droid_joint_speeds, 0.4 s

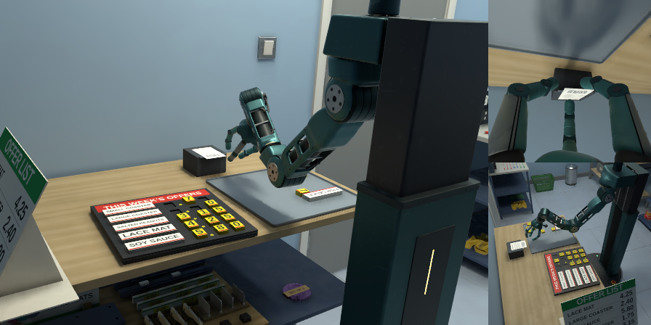R joints 5 38 95 -26 -107 -82, 653 -58 879, 58 19 -79, 16 93 33, 42, tips 0 -29 153, 25 14 153, -25 14 153. Torso joints 547. Base. Camera -674 781 1377, 79 -52 -32, -54 -84 5

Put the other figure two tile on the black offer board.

[0.31, -0.02, -0.07, -0.27, -0.03, -1.35, 0.72, 0.000, 0.000, 0.000, 0.000, 0.000, 0.000, 0.000, 0.000, 0.000, 0.000, 0.000, 0.000, 0.000]
